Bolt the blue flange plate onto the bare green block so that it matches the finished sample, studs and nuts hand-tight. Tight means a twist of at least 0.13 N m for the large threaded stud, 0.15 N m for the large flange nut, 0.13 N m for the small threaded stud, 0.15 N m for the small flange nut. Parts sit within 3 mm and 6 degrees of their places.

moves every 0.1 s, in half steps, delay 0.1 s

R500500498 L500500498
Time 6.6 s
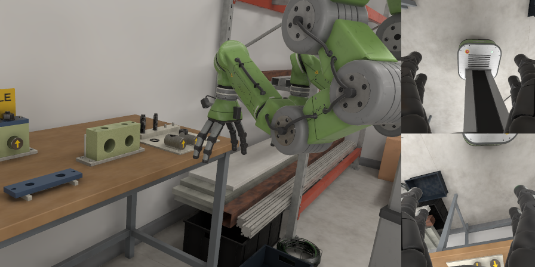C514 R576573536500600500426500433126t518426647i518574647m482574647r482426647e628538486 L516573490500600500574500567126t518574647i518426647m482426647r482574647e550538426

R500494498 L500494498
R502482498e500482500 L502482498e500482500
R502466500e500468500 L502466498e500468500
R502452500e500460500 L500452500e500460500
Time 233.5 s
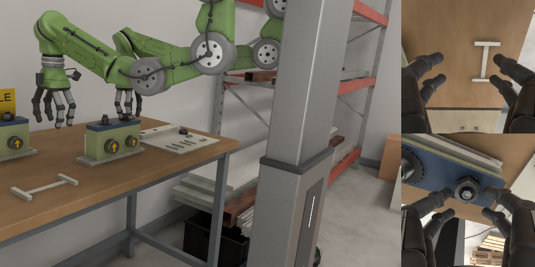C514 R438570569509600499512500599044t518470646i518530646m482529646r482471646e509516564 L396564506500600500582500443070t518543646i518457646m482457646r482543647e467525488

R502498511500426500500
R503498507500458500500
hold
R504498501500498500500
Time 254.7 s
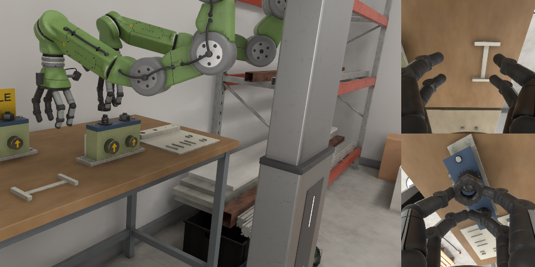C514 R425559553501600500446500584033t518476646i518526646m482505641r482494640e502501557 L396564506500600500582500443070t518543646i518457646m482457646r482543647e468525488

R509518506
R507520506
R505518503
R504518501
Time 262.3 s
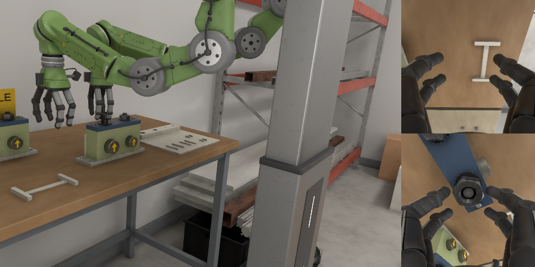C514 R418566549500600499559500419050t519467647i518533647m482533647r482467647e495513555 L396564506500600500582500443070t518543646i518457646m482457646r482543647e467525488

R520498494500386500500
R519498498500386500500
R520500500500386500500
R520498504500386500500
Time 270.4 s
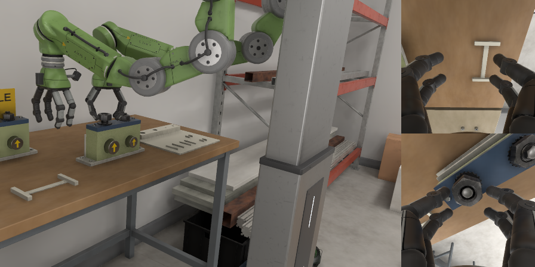C514 R423567547500600500586500551051t518467647i518534647m482533646r482467646e500514554 L396564506500600500582500443070t518543646i518457646m482457646r482543647e467525488

R513498517500386500500
R509498516500386500500
R504498517500386500500
R503500517500388500500
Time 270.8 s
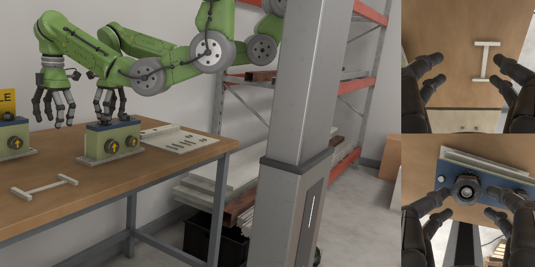C514 R425567550500600500519500598051t518467647i518534647m482533646r482467646e503512556 L396564506500600500582500443070t518543646i518457646m482457646r482543647e467525488

R501498515500404500500
R500498510500426500500
R501498506500458500500
R502498502
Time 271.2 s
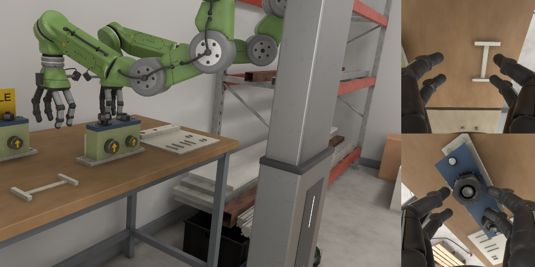C514 R425567553500600500452500587051t518467647i518534647m482533646r482467646e502509557 L396564506500600500582500443070t518543646i518457646m482457646r482543647e467525488

hold
hold
R504498501500502500500t500503500i500497500m500497500r500502500
R504498499500510500500t500509500i500491500m500492500r500508500
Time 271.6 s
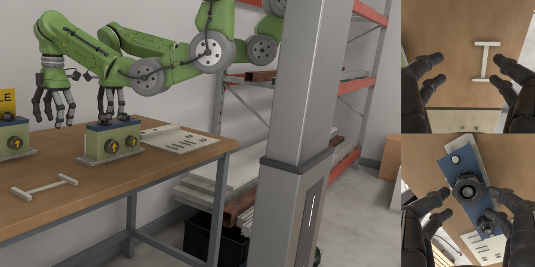C514 R425567553500600500446500584050t518467647i518534647m482533646r482467646e502509557 L396564506500600500582500443070t518543646i518457646m482457646r482543647e467525488

R505498497500528500500t500503499i500496499m500496499r500504499
R506498493500548502500t500511497i500483495m500484496r500516496
R504498489500576500500t500521492i500470488m500472489r500528489
R505500485500600500500t500527489i500463483m500465484r500535484
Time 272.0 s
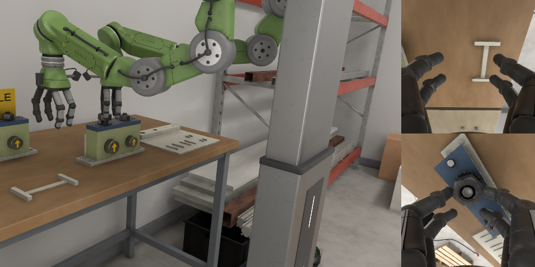C514 R425567552500600499470500595036t518474646i518526645m482521644r482479644e503510557 L396564506500600500582500443070t518543646i518457646m482457646r482543647e467525488

R501498484500612500500m500476489r500524489
R499498484500614500500t500530488i500461482m500484493r500516493
R495498487500614500500t500528489i500463483m500485494r500515494
R492498488500614500500t500527490i500464484m500486494r500514494
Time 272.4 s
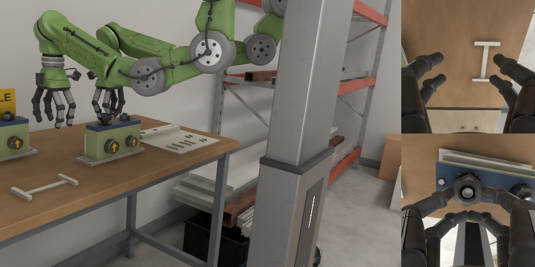C514 R425567549500600500549500587034t518476645i518525645m482505639r482495639e502513555 L396564506500600500582500443070t518543646i518457646m482457646r482543647e467525488

R490498492500616500500t500524491i500466486m500489494r500511495
R489500494500616500500t500521493i500470489m500492496r500508497
R488500497502616502500t500518494i500473491m500495498r500505498
R488500499502614500500t500516495i500476492m500498499r500502499
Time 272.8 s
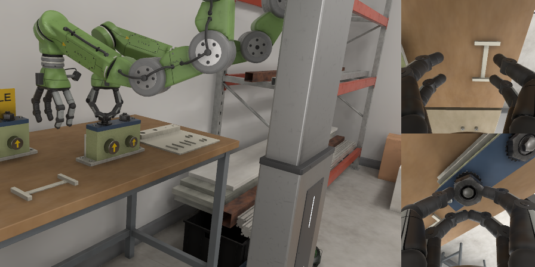C514 R422567547500600500598500521034t518476646i518526646m482505640r482494640e499514554 L396564506500600500582500443070t518543646i518457646m482457646r482543647e467525488

R487498503500614500500t501515496i500478493m500499500r500501500
R488500508498614502500t501514496i500480494m500501500r500499500
R490500510500616502500t500513497i500481495m500502501r500498501
R491500512500616500500t500512497i500483496m500503501r500497501
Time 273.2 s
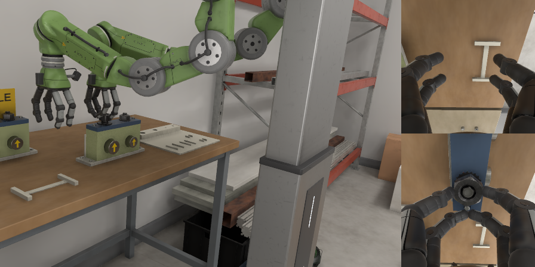C514 R418567547500600500581500441035t519475646i518526646m482507641r482493641e496514554 L396564506500600500582500443070t518543646i518457646m482457646r482543647e467525488

R495500515500616500500t500512497m500503501r500497501
R499500516500614500500t500511497i500485496m500503501r500497501
R501500516500614502500t500510497i500486496m500504501r500496501
R504500517500614502500
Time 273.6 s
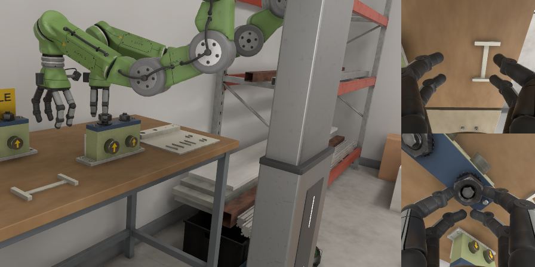C514 R417567551500600501510501400035t518475647i518526646m482510642r482489642e493514555 L396564506500600500582500443070t518543646i518457646m482457646r482543647e467525488

R509500516500614500500m500502501r500498501
R513500517500616500500t500512496i499483495m500498499r500502499
R516500514500616500500t500513496i499482495m500496499r500504499
R516500510500616502500i499481495
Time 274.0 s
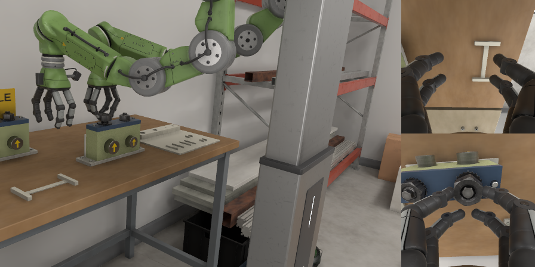C514 R418567554500600500432500427035t518475647i518526646m482512643r482488642e494516557 L396564506500600500582500443070t518543646i518457646m482457646r482543647e467525488

R519500508500614502500i499482495
R522500505500614500500i499483495
R520500500500614500500t501511497i499484496m500502501r500498501
R519500498500610500500t501510497i499486496m500504501r500496501
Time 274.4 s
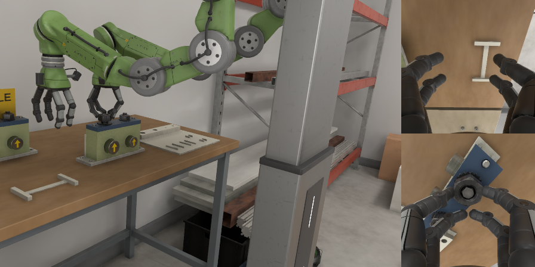C514 R421567555500600500400500503035t518475647i518526646m482509642r482491642e497520558 L396564506500600500582500443070t518543646i518457646m482457646r482543647e467525488

R517500496500596500500t500509498i499487497r500495502
R513500497500574500500i499487497m500504501
R509500498500542500500t500510497i499485496m500500501r500501500
Rt500511497i499484496m500498500
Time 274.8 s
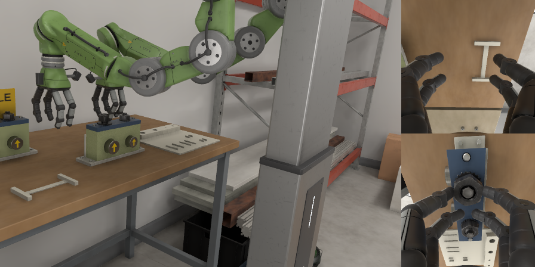C514 R424567554500600500421500561035t518475647i518526647m482513643r482486644e499523557 L396564506500600500582500443070t518543646i518457646m482457646r482543647e467525488

R504500501500502500500i499484495
Ri499485496m500499499
Rt500508498i499489497r500499500
R502500500500496500500t500503499i500496499m500501500r500499500
R502500500500490500500t500499500i500501500
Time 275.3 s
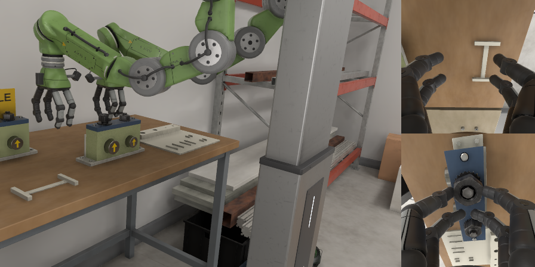C514 R424567554500600500423500563036t518475647i518526646m482511643r482488643e499523557 L396564506500600500582500443070t518543646i518457646m482457646r482543647e467525488

R500500502500472500500t500499500i500501500m500502501r500499500
R497500505500452500500t500498500i500501500m500503501r500498500
R491498506500422500500t500498500i500502500m500504501r500497500
R489496504500398500500t500495500i500505500m500509501r500491501
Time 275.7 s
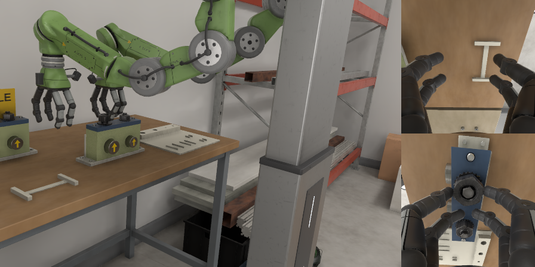C514 R423568555500600500409500541041t518472647i518529647m482513643r482486643e499523557 L396564506500600500582500443070t518543646i518457646m482457646r482543647e467525488

R485496501500388500500t500492500i500508500m500516502r500484503
R486498497500386502500t500493500i500508500m500515503r500485503
R487498495500386502500t500498500i500503500m500511502r500489502
R490496492500386502500t500502500i500498500m500506501
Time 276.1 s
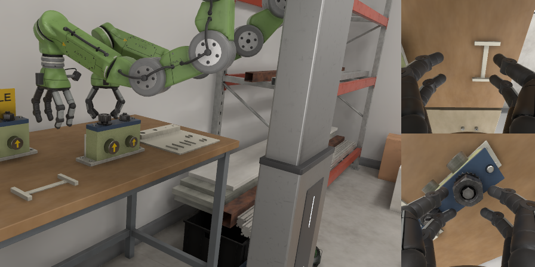C514 R419568555500600500408500461057t518464647i518537647m482529646r482471646e496519557 L396564506500600500582500443070t518543646i518457646m482457646r482543647e467525488

R492496488500386500500i500496500r500497500
R495498487500384500500
R497498485500386502500
R501498484500386502500
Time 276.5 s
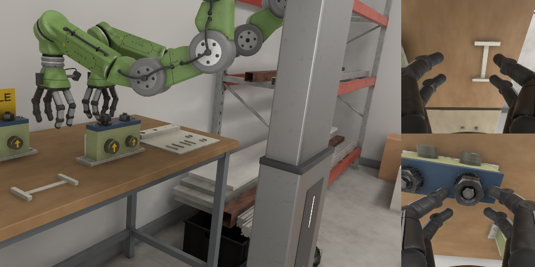C514 R417568552500600500468500405051t518467647i518534647m482532647r482468646e494516556 L396564506500600500582500443070t518543646i518457646m482457646r482543647e467525488

R506498483502386500500
R507500485502386500500
R511498486500386500500
R513498486500384500500
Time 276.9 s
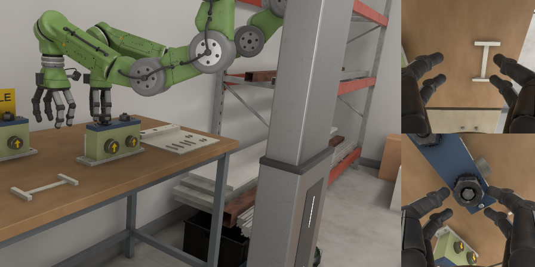C514 R417568549500600500549500413051t518467647i518533647m482532647r482467646e494514555 L396564506500600500582500443070t518543646i518457646m482457646r482543647e467525488

R517500489500384500500
R518498494500384500500
R521498496500386500500
R522498501500386500500
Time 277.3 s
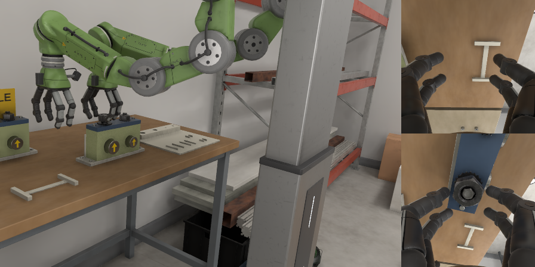C514 R420568547500600500598500480051t518467647i518533647m482532647r482467646e496515554 L396564506500600500582500443070t518543646i518457646m482457646r482543647e467525488

R522498505500386500500
R519498506500386500500
R516500510500386500500
R514498513500386500500
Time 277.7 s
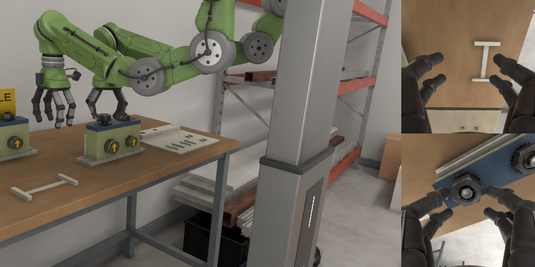C514 R424568547500600500580500560051t518467647i518533647m482532647r482467646e500515554 L396564506500600500582500443070t518543646i518457646m482457646r482543647e467525488

R513498515500386500500
R509498516500386500500
R506500518500384500500
R503498517500388500500
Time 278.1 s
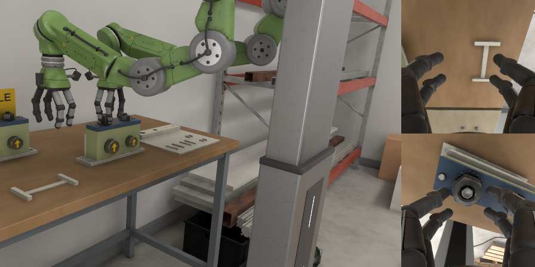C514 R425568550500600500509500600051t518467647i518533647m482532647r482467646e502513556 L396564506500600500582500443070t518543646i518457646m482457646r482543647e467525488

R501498515502404500500
R499498512500426500500
R501498506500458500500
R502498502
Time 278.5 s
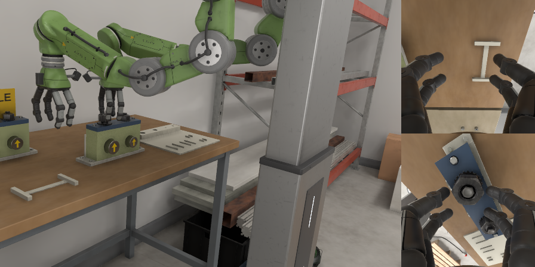C514 R425568553500600500448500585051t518467647i518533647m482532647r482467646e502510557 L396564506500600500582500443070t518543646i518457646m482457646r482543647e467525488

hold
hold
R502498500500504500500t500503500i500497500m500497500r500502501
R502498498500510500500t500509500i500491500m500492500r500508501
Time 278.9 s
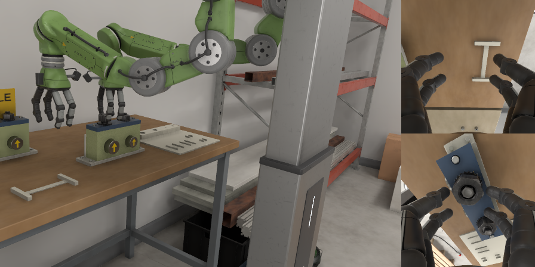C514 R425568553500600500446500584051t518467647i518533647m482532647r482467646e502510557 L396564506500600500582500443070t518543646i518457646m482457646r482543647e467525488

R505498497500526500500t500503499i500496499m500496499r500504499
R506498493500548500500t500512496i500483495m500483495r500517495
R506498489500578502500t500522492i500470488m500471488r500529488
R505498485500602502500t500529488i500461482m500464483r500535483
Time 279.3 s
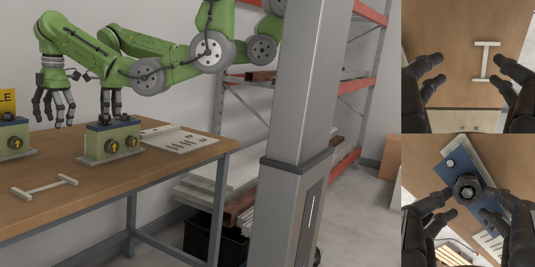C514 R425568552500600500470500595039t518472646i518527646m482520644r482480644e502511557 L396564506500600500582500443070t518543646i518457646m482457646r482543647e467525488

R503496484500612500500i500463483m500477488r500524488
R499496484500614500500t501530488i500460482m500484493r500516493
R495496485500614500500t501529489m500485494
R493496486500614502500t500528490i500461483r500515494
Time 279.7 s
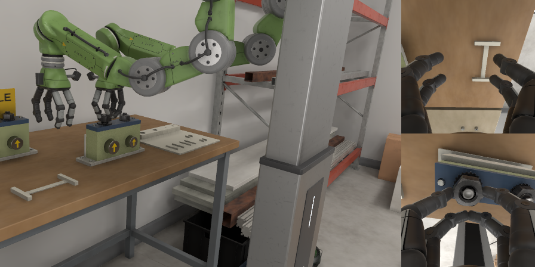C514 R425568549500600500549500587035t519475645i518526646m482505639r482494639e502514555 L396564506500600500582500443070t518543646i518457646m482457646r482543647e467525488

R490496490500616502500t500525491i500463484m500487494r500513494
R489498494500616500500t500522492i500466487m500491496r500510496
R486498497500614500500t500519494i500471490m500495498r500506498
R486498499500614500500t500516495i500475492m500498499r500502499
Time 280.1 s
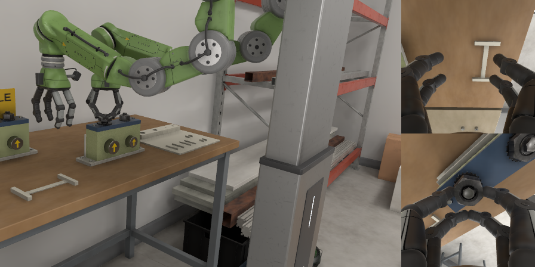C514 R422568547500600500598500521036t519475646i518527646m482505640r482494641e499515554 L396564506500600500582500443070t518543646i518457646m482457646r482543647e467525488

R487498503500614502500t500514496i500477493m500501500r500500499
R489498506500614502500t500513496i500480494m500502501r500498501
R490498510500616500500t500512496i500482495m500503501r500497501
R491498512500616500500m500503501
